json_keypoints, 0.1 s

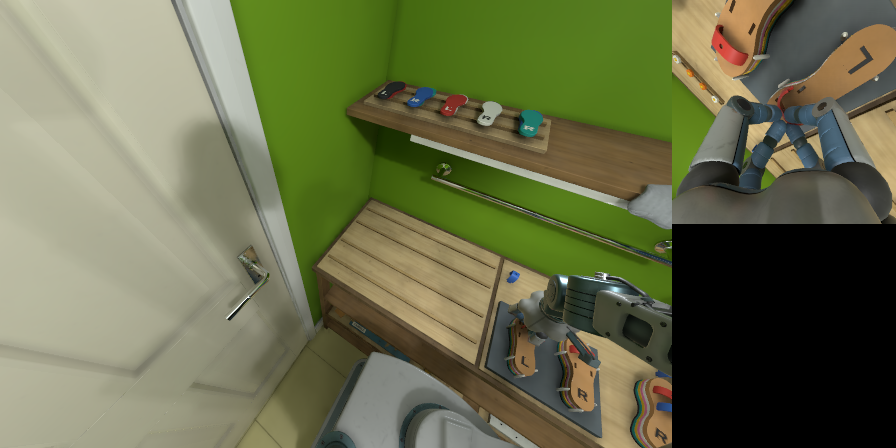R 454 -146 852, 27 -27 -93, 5 96 -26, 12, tips 0 -17 154, 14 0 154, 0 15 154, -8 0 151. Base. Camera 4 205 1496, 53 35 -77, 55 -83 0
{"arm": {"points": [421.4, -113.9, 963.4, 453.1, -161.4, 856.6, 454.7, -130.3, 848.1], "thumb": [0.0, -16.6, 154.4], "index": [13.8, 0.0, 154.0], "middle": [0.0, 14.7, 153.9], "ring": [-7.9, 0.0, 150.6]}, "base": [0.0, 0.0, 0.000]}

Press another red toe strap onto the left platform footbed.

{"arm": {"points": [428.7, -122.0, 972.9, 452.4, -156.3, 859.9, 453.1, -136.7, 855.9], "thumb": [0.0, -13.8, 153.1], "index": [6.7, 0.0, 150.5], "middle": [0.0, 8.1, 150.1], "ring": [-7.4, 0.0, 150.4]}}
